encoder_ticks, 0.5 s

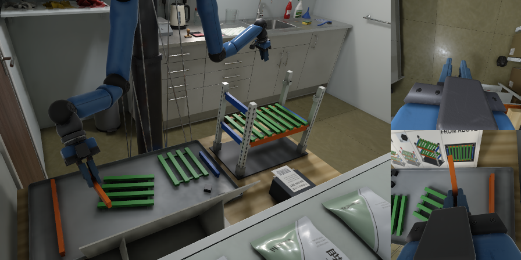R joints 59 17 89 34 -81 -51, 464 -614 144, 66 -3 -75, -8 -100 -3, 12. L joints 77 11 109 1 -98 -5, 193 690 173, 10 38 -92, 95 -31 -3, 22. Torso joints 774. Base. Camera 1064 -825 730, -57 60 -56, 70 71 5
2717,2241,3057,2433,1125,1465,12,2924,2179,3288,2057,938,1987,22,774,0,0,2048

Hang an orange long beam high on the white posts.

2597,2163,3281,2504,985,1492,0,2925,2179,3287,2057,938,1987,22,774,0,0,2048
